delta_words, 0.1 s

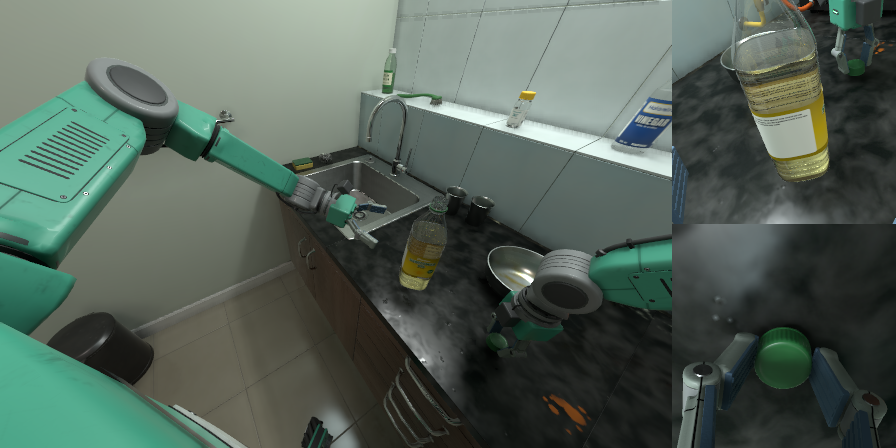R 353 505 206, 0 100 0, -5 0 -100, 36. L 113 366 424, 92 26 -30, -31 0 -95, 116. Base. Camera 539, 0 65 76, 100 0 0

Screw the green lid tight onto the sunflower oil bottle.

R left 5 up 47 away 6 ccw 3 close 10 L near 1 B500500500
